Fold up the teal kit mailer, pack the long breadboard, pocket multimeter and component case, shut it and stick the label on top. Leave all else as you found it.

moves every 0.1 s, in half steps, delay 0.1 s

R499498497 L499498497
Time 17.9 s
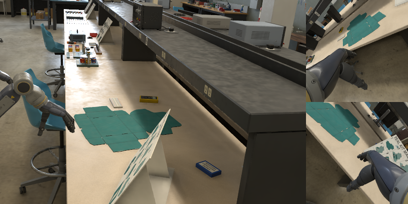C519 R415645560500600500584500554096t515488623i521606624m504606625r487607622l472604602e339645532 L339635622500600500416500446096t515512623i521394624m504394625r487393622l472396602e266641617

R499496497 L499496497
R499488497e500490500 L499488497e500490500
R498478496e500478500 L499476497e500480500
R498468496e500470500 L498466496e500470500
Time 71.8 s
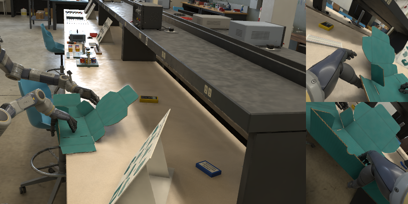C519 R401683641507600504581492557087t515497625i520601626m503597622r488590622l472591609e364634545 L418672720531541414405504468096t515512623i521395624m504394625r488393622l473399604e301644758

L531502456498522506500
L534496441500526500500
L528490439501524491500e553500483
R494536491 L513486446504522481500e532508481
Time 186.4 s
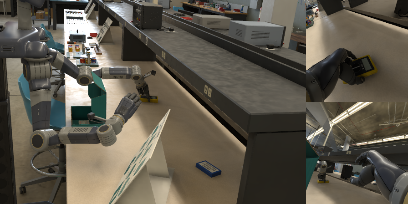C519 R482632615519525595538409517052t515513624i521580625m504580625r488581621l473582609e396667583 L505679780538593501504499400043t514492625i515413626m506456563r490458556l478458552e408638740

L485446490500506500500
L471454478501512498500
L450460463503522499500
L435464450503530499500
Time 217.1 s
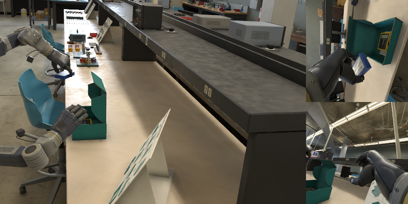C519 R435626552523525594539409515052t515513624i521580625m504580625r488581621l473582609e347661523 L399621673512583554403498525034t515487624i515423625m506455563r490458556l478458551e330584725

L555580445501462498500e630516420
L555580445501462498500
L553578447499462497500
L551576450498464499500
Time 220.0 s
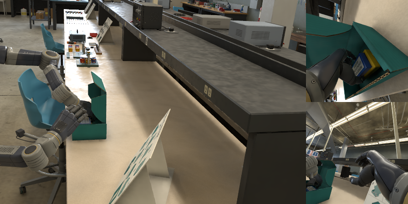C519 R435626552523525594539409515052t515513624i521580625m504580625r488581621l473582609e347661523 L427673654485583553403499476040t515491624i515419625m506455563r490458556l478458551e373607688

Lm500500506r500502507l501502506
Li500499500m500500506r500501504l500501503
Lt500499500r500500504
Lm500501504r500500502l500500502
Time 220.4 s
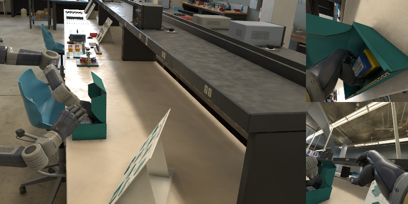C519 R435626552523525594539409515052t515513624i521580625m504580625r488581621l473582609e347661523 L427673654485583553403499476046t515495624i515413625m506455570r490459562l479461556e373607688

Lr500500502
Lr500500502
Lr500500502l500500502
L499494502r500501501
L498474503
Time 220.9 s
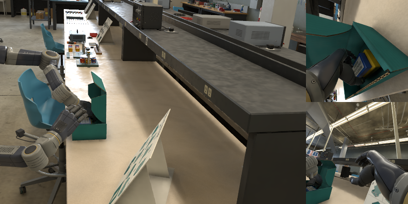C519 R435626552523525594539409515052t515513624i521580625m504580625r488581621l473582609e347661523 L427673654485583553403499476045t515494624i515412625m506456574r490459566l478461559e373607688

L495450504l501500501
L490430510e496460519
L480420515
L456426511
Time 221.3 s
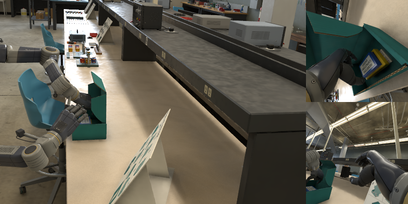C519 R435626552523525594539409515052t515513624i521580625m504580625r488581621l473582609e347661524 L426661655486583553403499476045t515494624i515412625m506456574r490460566l479461560e373602690

L437444503
L456470501
L484490501
hold
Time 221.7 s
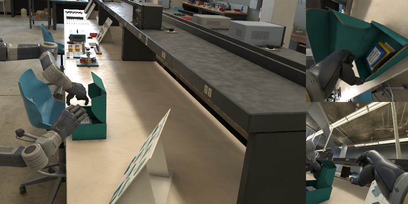C519 R435626552523525594539409515052t515513624i521580625m504580625r488581621l473582609e347661524 L416651656486583553403499476045t515494624i515412625m506456574r490460566l479461560e370597695

hold
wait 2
Rt500499500i500501500
Rt500494501i499508501m500490497r500494499l500499500
Rt500485501i497517501m501471479r501474488l502484498
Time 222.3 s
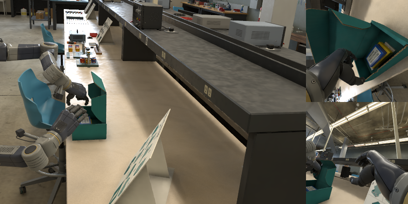C519 R435626552523525594539409515052t515513624i521580625m504580625r488581621l473582609e347661523 L417651656486583553403499476045t515494624i515412625m506456574r490460566l479461560e370597695

Rt500479499i495518499m502465460r502462468l506462483
Rt500481498i495517497m501476456r502468452l506458461
Ri498510498m501491474r501486460l503475456
Ri499505499m501498490r501497477l501494471
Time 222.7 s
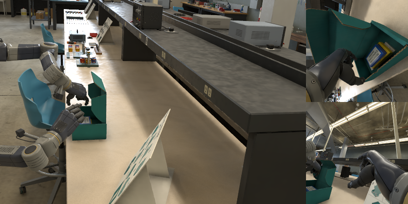C519 R435626552523525594539409515065t515493624i516600625m506545587r489543590l478545592e347661524 L417651656485583553403499476045t515494624i515412625m506456574r490460566l479461560e370597695

Rm500500495r500500493l500501490
Rr500500498l501500498
Rr500500498l501500498
hold
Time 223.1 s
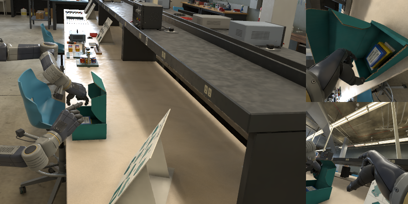C519 R435626552523525594539409515071t515488623i515605624m506543575r490540568l478539563e347661524 L417651656485583553403499476045t515494624i515412625m506456574r490460566l479461560e370597695

R497500505499500502500t501508501i500491501l500501497 L494494498498500499500t500496500i500505500
R501510523495498511500t500513502i499487502 L481474489491504496500t500495500i500506500e493490510
R507522543489496519500t500514503i500486503m500500499r500500499l500500498 L466452479480508494500t501481499i501519499m500500498r500499498l500500498e485466526
R510530560486494524500t500502500i500497500m501500500r500500501e502502501 L457432475473510494500t500496500i500505500m500501500r500499500l500501500e475444533
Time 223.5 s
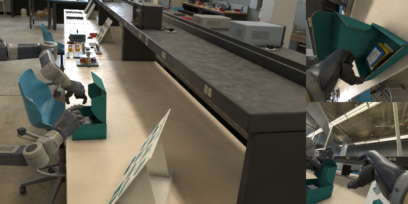C519 R436628555521529593544412518057t515498625i515595625m506544574r490540566l479539560e347661524 L414647654488586550402499478039t515490624i515417625m506456574r490460566l479461560e370596696

R511534568484494530500t500501499i500498499m500500501r500500501e507498497 L456420472468512493500t500502500i500497500m500500501r500500501e466432539
R513536570483494532500t500498499i500501499m500500501e512496494 L473414476467514492500l500500501e459448542
R514534568484494530500t500502500i500499500e516494491 L494412481465514491500e459476542
R516532565485496529500t500509501i500490501m500500499r500500499e521490488 L520410482465512491500i500498500e467496533
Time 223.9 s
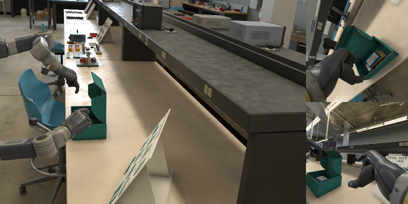C519 R438637570508543590561427530053t515500625i515592625m506544574r490540567l479539559e348661523 L408630647498596529401502487036t515489624i515418625m506456574r490460566l479461560e363584704

R515532563484496527500t501525500i502474499m500500497r500500497l500501498 L541412482467512492500e480500518
R516534565484494527500t500500499i500499500m501500500r500500499l500500501 L558422479471512492500
R518532569484494530500t500494499i500510499m500500501l500500501 L569432477477508494500
R520534570483494532500r500500501 L581454485486504495500e528510473
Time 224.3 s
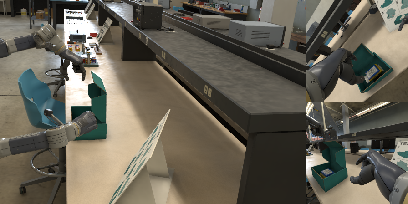C519 R441645584493554584573446541035t515512625i516579626m507544573r490540565l478539559e354658520 L419612642506600506400506495038t515489624i515417625m506456575r490460566l479461560e358583708

R520534570484494530500r500500501 L589474498
R519532571484496530500 L592488510
R517530570481496531500 L592494517500500500500
R517528567482494529500e572454508 L592510522e526506469
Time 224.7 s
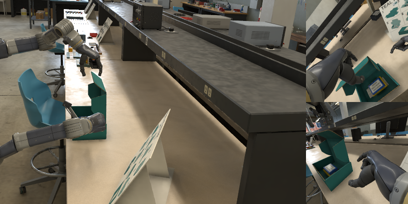C519 R445653599475560576581471550049t515503625i515591625m506544574r490540566l478539560e367653519 L439607642506600502400506496038t515489624i515417625m506456575r490460566l479461560e365584702

R521530565485494526500 L585522522e521510473
R529536564492490519500 L552518516
R536544564499484512500 L517510507
R533546562505480503500
